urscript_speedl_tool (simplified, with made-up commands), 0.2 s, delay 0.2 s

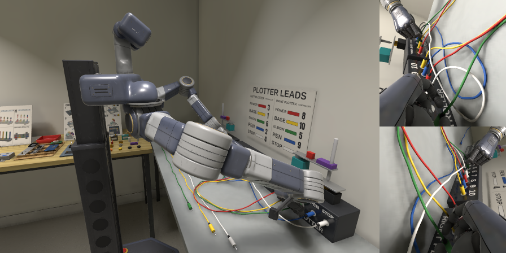R 347 445 551, 53 83 18, -29 -1 96, 7, tips 19 31 107, 18 61 108, 7 45 63, -10 43 56, -22 42 51. L 244 443 880, 50 86 13, -30 3 95, 7, tips 18 -31 106, 18 -63 109, 6 -44 66, -10 -42 58, -21 -41 53. Base. Camera 486, 0 27 96, 100 1 0

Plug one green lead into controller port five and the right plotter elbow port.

right: speedl(in_tool([0.000, 0.000, 0.000, 0.00, 0.00, 0.00]), a=5)
right: rq_move(240)
right: set_thumb([-0.004, 0.008, 0.002])
right: set_index([-0.003, -0.007, 0.000])
right: set_middle([-0.002, 0.002, 0.015])
right: set_ring([0.000, -0.003, 0.011])
right: set_little([0.003, -0.010, 0.020])
left: speedl(in_tool([0.000, 0.000, 0.000, 0.00, 0.00, 0.00]), a=5)
left: rq_move(240)
left: set_thumb([-0.001, -0.011, -0.001])
left: set_index([0.001, 0.009, 0.000])
left: set_middle([0.000, 0.002, 0.008])
left: set_ring([0.001, 0.002, 0.017])
left: set_little([-0.002, 0.001, 0.006])
set_base([0.000, 0.000, 0.00])
